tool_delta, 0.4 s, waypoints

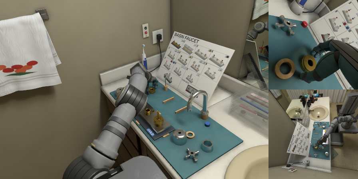R 31 605 922, 4 100 6, 60 -7 80, 54, tips 13 6 104, 20 73 105, 5 72 105. Base. Camera 630, -6 54 84, 99 11 0

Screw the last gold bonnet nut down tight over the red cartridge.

R500500499500500501484t500509500i500491500m500492500 B500500500
